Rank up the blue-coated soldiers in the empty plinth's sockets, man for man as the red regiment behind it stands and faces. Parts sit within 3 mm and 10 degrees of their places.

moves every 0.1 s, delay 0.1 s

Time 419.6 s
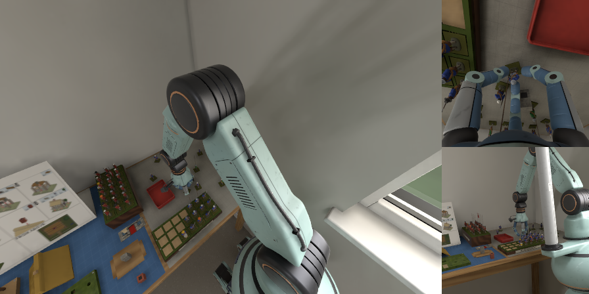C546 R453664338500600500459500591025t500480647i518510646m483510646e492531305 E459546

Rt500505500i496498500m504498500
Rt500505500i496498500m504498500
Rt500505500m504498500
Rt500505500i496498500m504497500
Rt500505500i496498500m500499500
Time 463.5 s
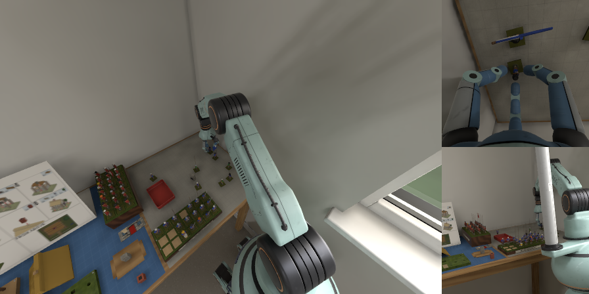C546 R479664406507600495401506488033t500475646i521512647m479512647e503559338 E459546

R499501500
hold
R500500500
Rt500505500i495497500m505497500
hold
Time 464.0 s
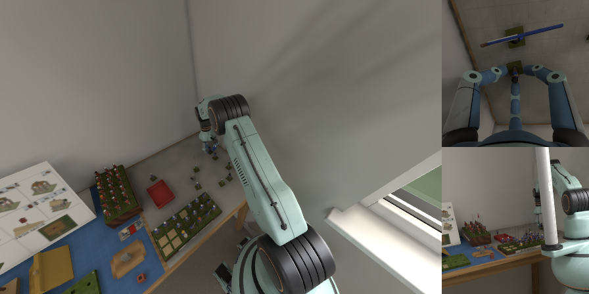C546 R479665406507600495401506488033t500476646i521512647m479512647e503560339 E459546

Rt500505500i495497500m505497500
Rt500505500i495497500m505497500
Rt500505500i495497500m505497500
Rt500505500i495497500m505497500
Rt500505500i495497499m505497499
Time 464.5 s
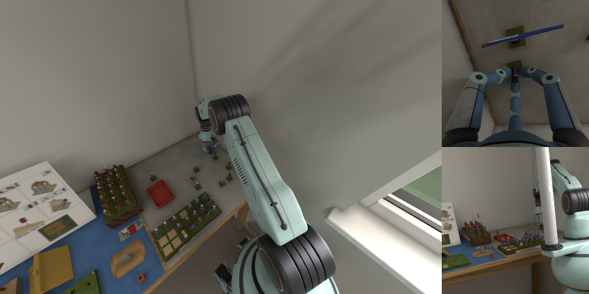C546 R479665406507600495401506488014t500485647i513508647m487507647e503560339 E459546

Rt500505500i495497499m505497499
Rt500505500i495497500m505497500
Rt500502499i497498498m503498498
Rt500504497i493496496m507496496
Ri493496495
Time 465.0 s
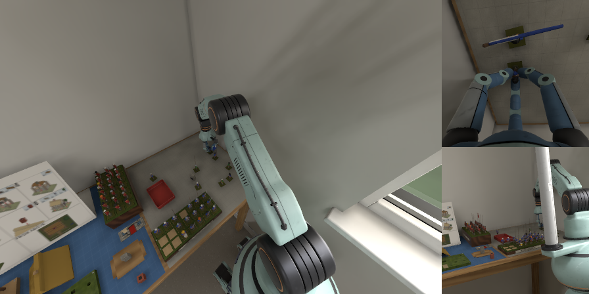C546 R479665406507600495401506488008t500488647i511506648m490505647e503560339 E459546

Rm506498497
R500497500m505499497
R500495500i494497497
R500492500
R500491500
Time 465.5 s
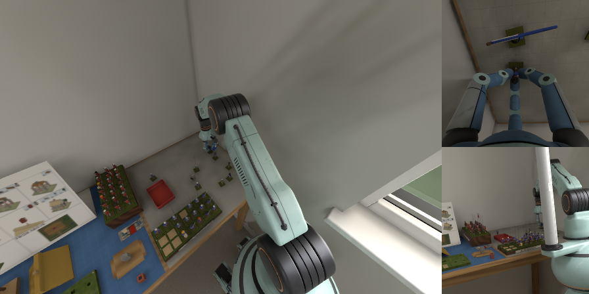C546 R479663406507600495401506488007t500488646i510506646m490504646e503559338 E459546

R500494500
hold
hold
R500492500
R500482499i495496497m506500498
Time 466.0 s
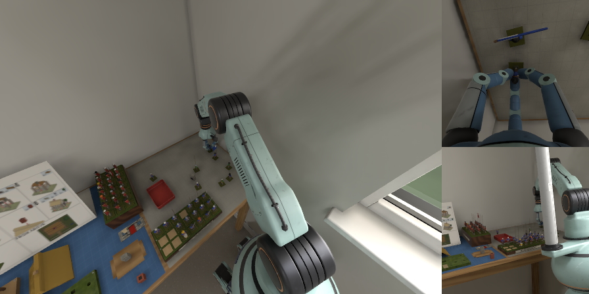C546 R479661406507600495401506488007t500488646i510506646m490505646e503558338 E459546

R498468493500498500500
R496455485500494500500
R492447470500488500500
R488445455500482500500i493495496m506499497
R485450446500479500500m507499497
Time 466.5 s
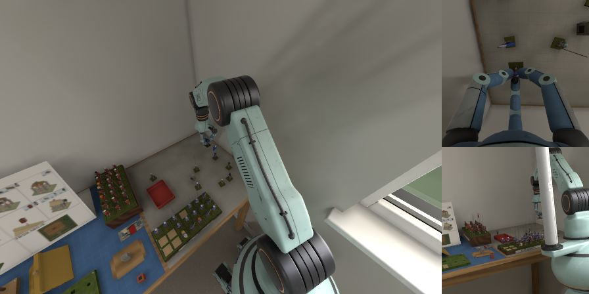C546 R477639396507600497403506475007t500488646i511506647m491505646e504544328 E459546

R484459441500477499500t500504498i492495495m507498496
R483474440500476499500t500505498i491494495m508498496
R483487439500476500500
R483495439500476500500i492495496m507498497
R483499439500476500500
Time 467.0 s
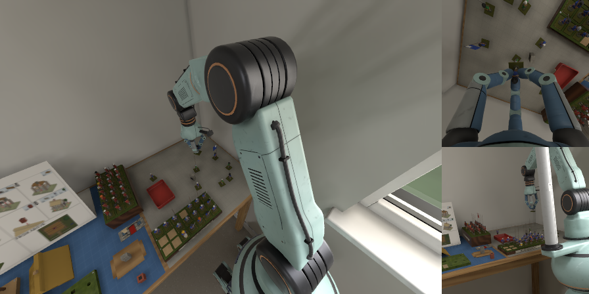C546 R468623364508600502423508436007t500488646i511506646m491505646e508521303 E459546

R483500439500476500500
R484500440500476500500
R484500441500476500500
R483500441500476501500
R483500439500476501500
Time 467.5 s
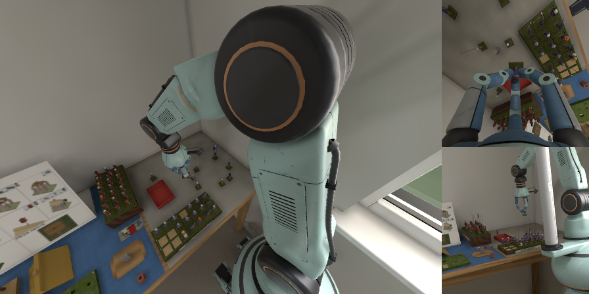C546 R457623327505600508464510407007t500488646i511506646m491505646e514512282 E459546

R484501440500476500500i491495495
R483505440500476501500
R483512442499477501500
R485523449499480501500
R488533460499484501500
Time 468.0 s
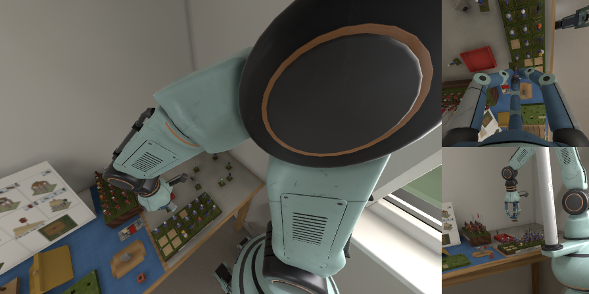C546 R449627298501599511503511401007t500489646i511506646m491505646e516510276 E459546

R492543475499490500500
R496548488499495500500
R498546496
R500538499
R501526500
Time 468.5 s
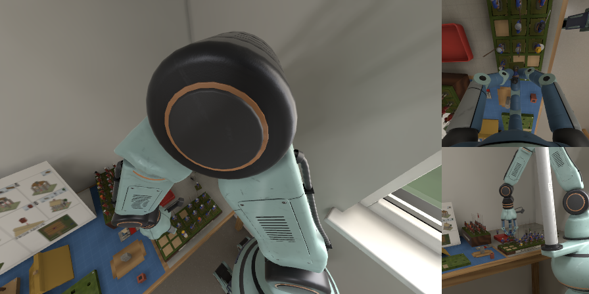C546 R447650288500599510517510402007t500489646i511506646m491505646e499516277 E459546

R500515500
R500507500
R500502500
hold
hold
R501503499501501501500
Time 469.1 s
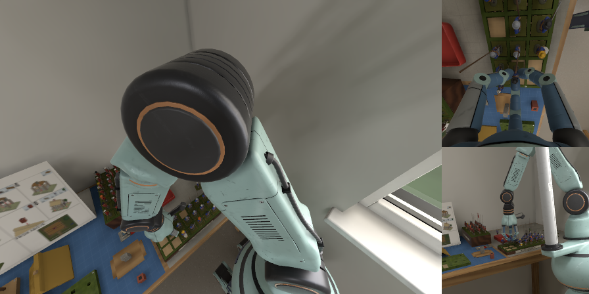C546 R447656288499600510517510402007t500489646i511506646m491505646e493520279 E459546

R502506497502503502500
R502506498
R501505499
R500505500
R499505499i491494495m507499497
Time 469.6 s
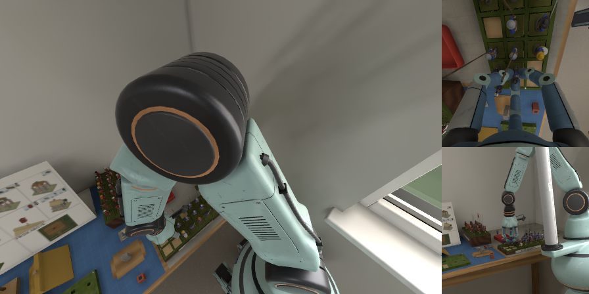C546 R447659288498599512514512402007t500489646i510506646m491505646e491521278 E459546

R499504499
R499503500
R499502500
R500502500
R501502500
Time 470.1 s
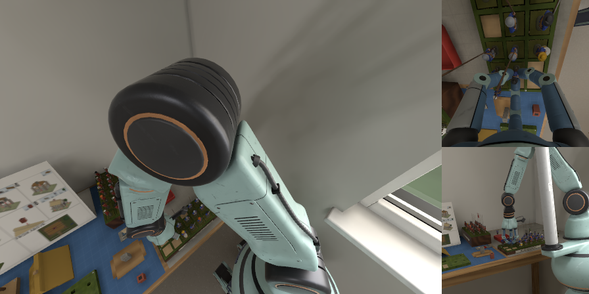C546 R447661287498599512514512402007t500489646i510506646m491505646e489522279 E459546

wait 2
Rt500502499i496497498m504499499
Rt500499500i499500500m501500500
Rt500498500i502501500m498501500
Rt500496500i504502500m496502500
Rt500496500
Rm497502500
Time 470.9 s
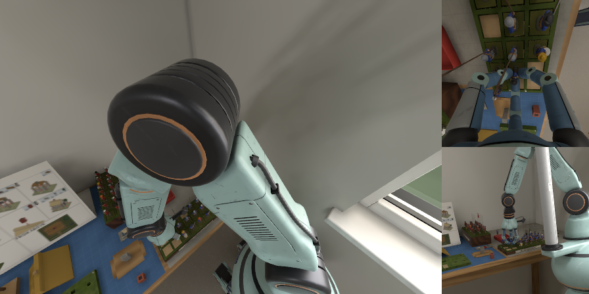C546 R447661287498599512514512402014t500485646i513507646m488507646e489522279 E459546

Ri502501500m497502500
hold
R500496500t500499500i501501500
R500487500m499501500
R500473500
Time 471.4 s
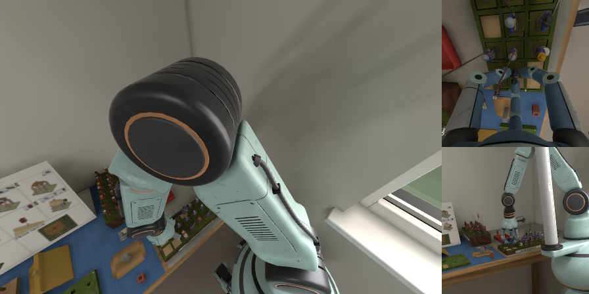C546 R447660287498599512514512402019t500483646i515509646m485509646e490522278 E459546

R500457500
R502448504500502500500
R504445512499506500500
R509453526498512500500
R515467541497519499500
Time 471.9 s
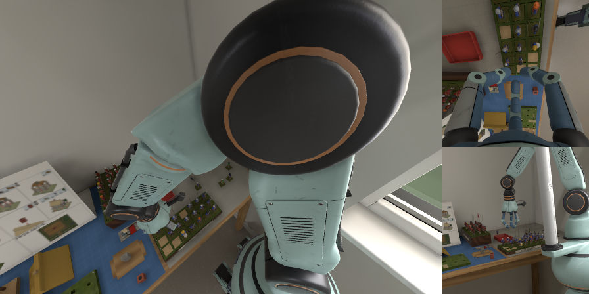C546 R448634291498599511507511401020t500482646i515509646m485509646e509512276 E459546

R519484553497524499500
R522500559497527500500
R524516562497528500500
R524530564497529500500
R523539560497528501500
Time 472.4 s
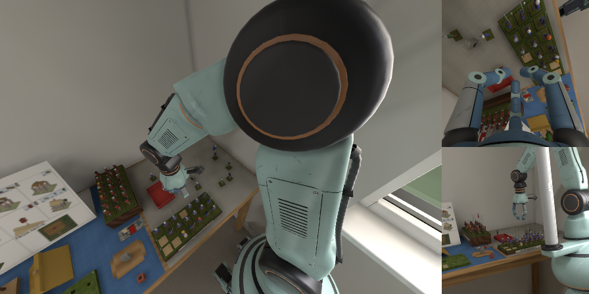C546 R460633321501600504461504408020t500482646i515509646m485509646e514512281 E459546

R521542554498525501500
R517536540499518501500
R510525524500511500500
R505514512501506500500
R502506504
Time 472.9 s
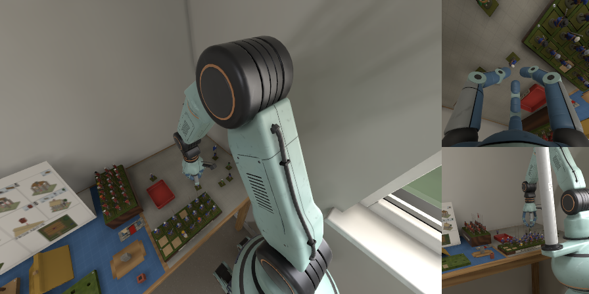C546 R468650343500600499432499426020t500482646i515509646m485509646e505521299 E459546

hold
hold
R499507500t500493500i506503500m494503500
R498514500
R498525500
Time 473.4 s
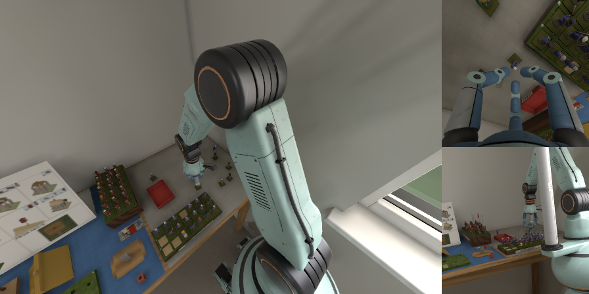C546 R468653343500600500432500427025t500479646i517510646m483510646e504522301 E459546

R499531500
R500527500
R500518500
R500508500
hold
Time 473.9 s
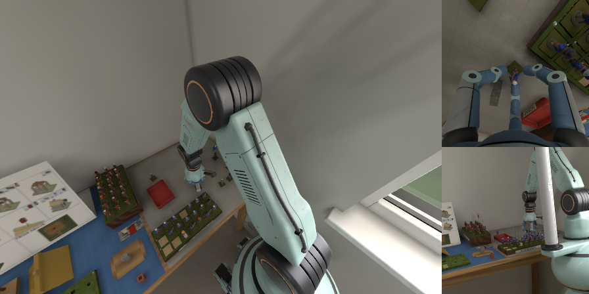C546 R468665343500600500432500427033t500475646i521512646m479512646e498529308 E459546

R500500500
hold
Rt500504500i496498500m504498500
hold
Rm504498500
Rt500504500i496498500m504498500
Rt500504500i496498500m504498500
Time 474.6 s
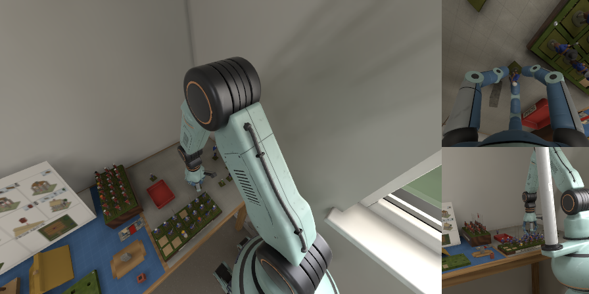C546 R468665343500600500432500427026t500479646i518510646m482510646e498529308 E459546

Rt500504500i496498500m504498500
Rt500504500i496498500m504497500
Rt500504500i496498500m504497500
Rt500504500i496498500m504497500
Rt500504500i496497500m504498500
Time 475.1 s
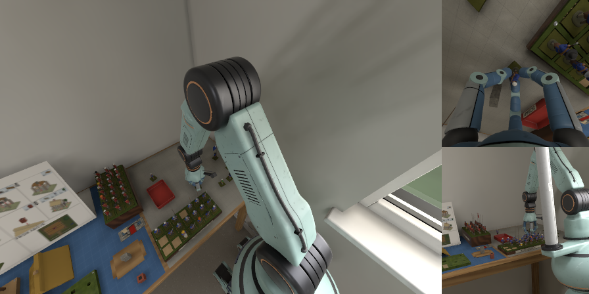C546 R468665343500600500432500427014t500485646i513508647m487507647e498529308 E459546

Rt500504500i496497500m504498500
Rt500501500i499499499m502499499
Rt500503498i495497496m505496496
Rt500506496i492495494m508494494
Rm508495495
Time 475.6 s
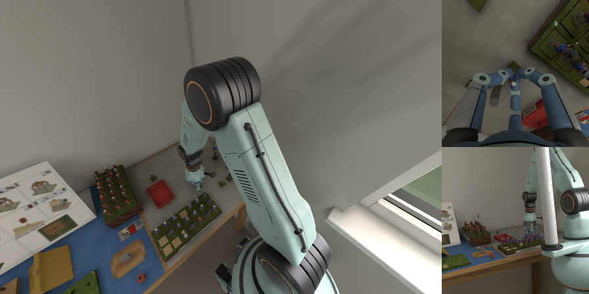C546 R468665343500600500432500427008t500487647i510506647m490506647e498529308 E459546

R500498500i494496497m507495496
R500495500m506495497
R500492500
R500491499
R500494500
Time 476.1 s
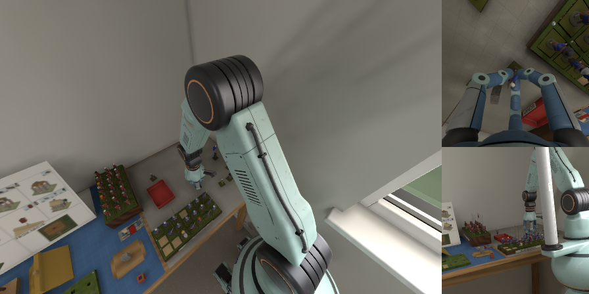C546 R468663343500600500432500427006t500487646i509505646m491506646e499528307 E459546

hold
hold
hold
R500492500
R499481498500501500500i495497497m506494496
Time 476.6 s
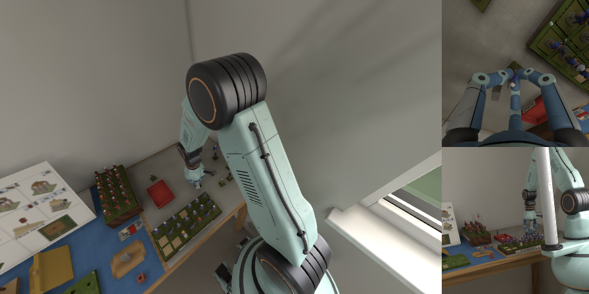C546 R468660343500600500432500427006t500487646i509505646m491506646e500526305 E459546

R497465492500505500500
R493453484501511500500
R486445470501521500500
R480445457501529500500
R476451448502535499500
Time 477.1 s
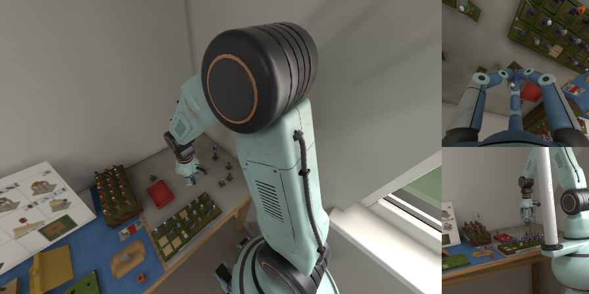C546 R463638333499600502416501446006t500487646i509505645m491505646e508517292 E459546

R473461443502539499500
R473480443501539499500i496496498m505493496
R473499443501539499500
R472517443501539499500
R473532443501539499500
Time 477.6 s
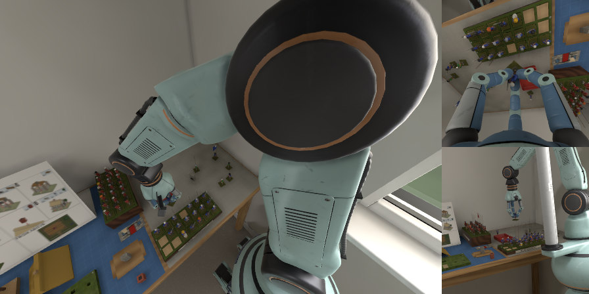C546 R447628299504600506403503522006t500487646i509505646m491505646e511512277 E459546

R476544451501534499500
R481550461500527499500
R489548475499517499500
R495543488499508500500
R499531496500503501500
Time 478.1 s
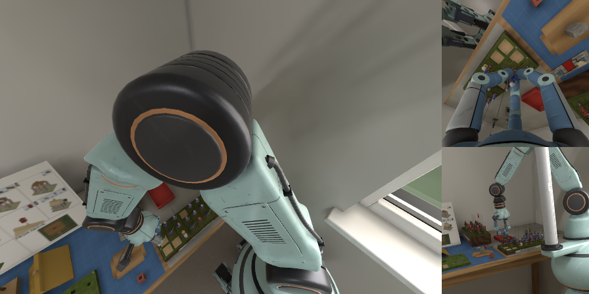C546 R440649282509600504420504560006t500487646i509505646m491504646e493520277 E459546

R500518499
hold
R500502500
hold
Ri497497498
hold
R500502500499499500500
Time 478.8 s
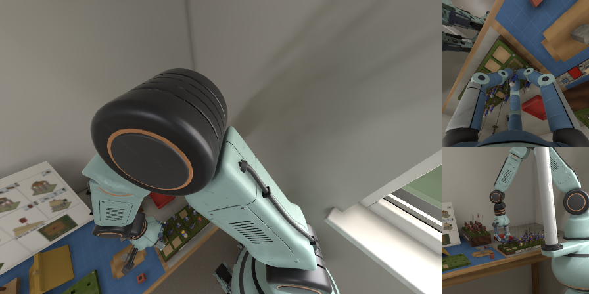C546 R439656281508600504421504561006t500487646i509505646m491504646e486524277 E459546

R499504500499498500500
R499505500
R500506500
R501505500
R501504501
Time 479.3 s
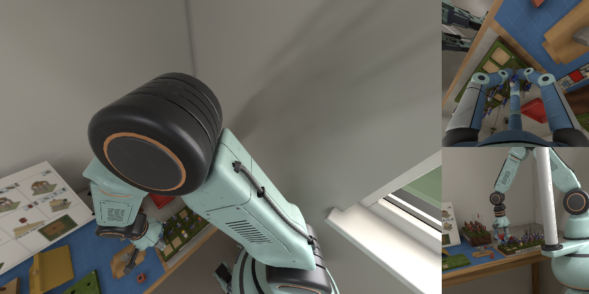C546 R439659281508600503420504559006t500487646i509505646m491504646e484525277 E459546

R500504501
R500503501
R500503501
R500503500t500507497i498497499
hold
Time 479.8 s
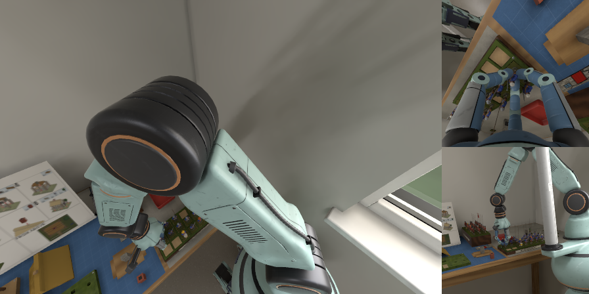C546 R439661282508600503420504560006t500487646i509505646m491504646e483526278 E459546

hold
Rt500505498i498498499m504495498
Rt500502499i499499499m501498499
Rt500499500i501501500m499501500
Rt500497500i503502500m497502500
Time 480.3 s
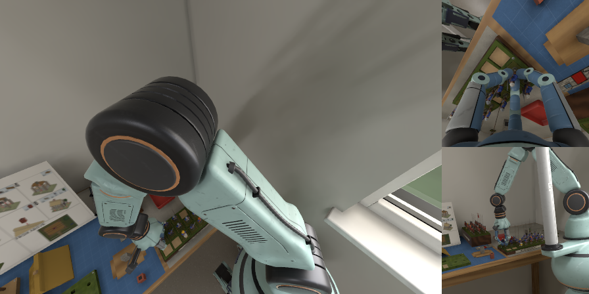C546 R439661281508600503420504559007t500487646i509505646m490505646e483526278 E459546

Rt500495500i505503500m496502500
Rt500492500i508504500m492505500
Rt500495500
Rm495503500
R500499500i502502500
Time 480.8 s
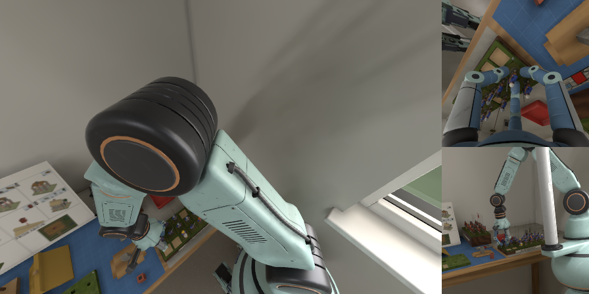C546 R439661281508600503420504559025t500479646i517509646m482510646e483526278 E459546

R500492500
R500483500
R500469500
R500459501
R498464506499503500500
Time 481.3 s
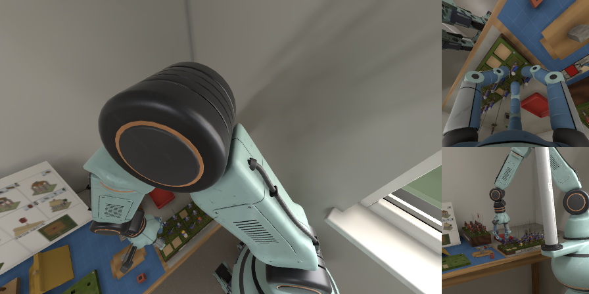C546 R439648282507600504420504559026t500479646i518510646m482510646e492520277 E459546

R494475513500508500500
R486488528501516500500
R481497541501524500500
R477501551501529501500
R475501556502532502500
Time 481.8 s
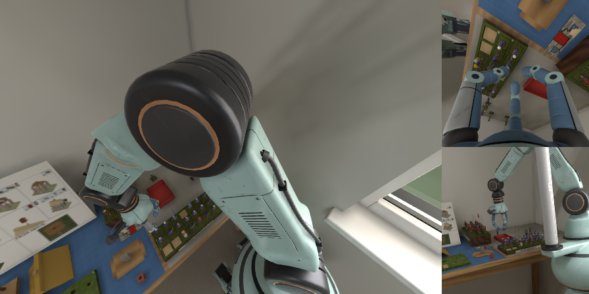C546 R431641299507600501445503584026t500479646i518511646m482510646e491522283 E459546

R474500557503533501500
R474500558503533501500
R474501557503533501500
R474501558504534500500
R473504558504533500500
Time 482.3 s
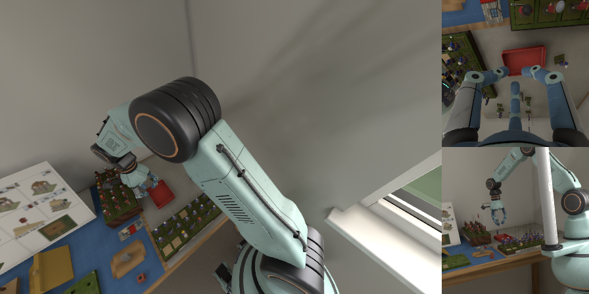C546 R417641331507600501506499600026t500479646i518511646m482510646e480535297 E459546

R474508556504532500500
R477517551503530500500
R481524542503525500500
R486523528502516500500
R492516514501508500500
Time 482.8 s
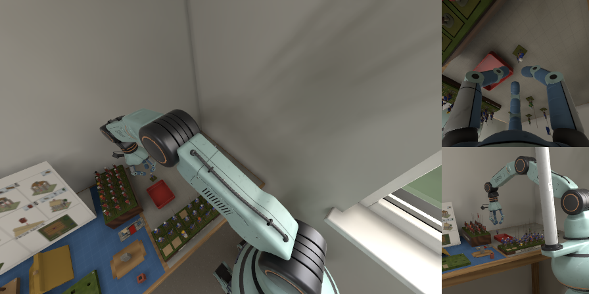C546 R406650355509600501552495585026t500479646i518511646m482510646e469558310 E459546

R497508505
R499502501
R500500500501500500500
hold
hold
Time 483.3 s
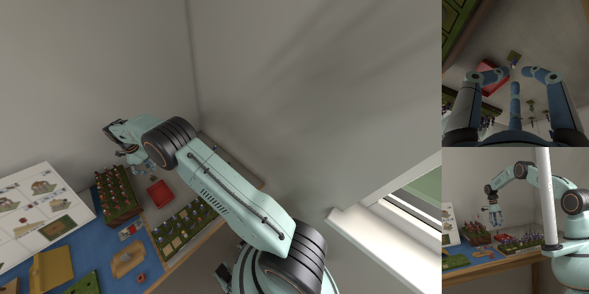C546 R405652357509600502555494583026t500479646i518511646m482510646e468561311 E459546

R500506499t500497500i504502500m497502500
R500513499500501500500
R500522499
R500528500
R500525500
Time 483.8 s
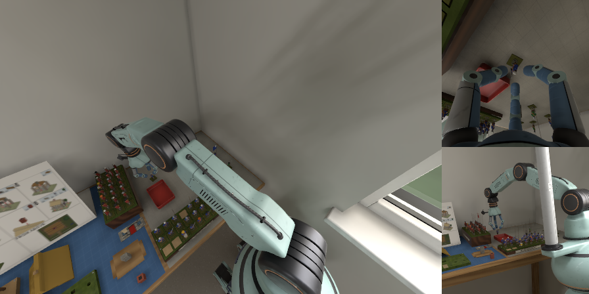C546 R405659356509600501556494583033t500476646i521512646m479512646e467563311 E459546

R500516500
R500507500
hold
hold
R500500500t500504500i497498500m504498500
hold
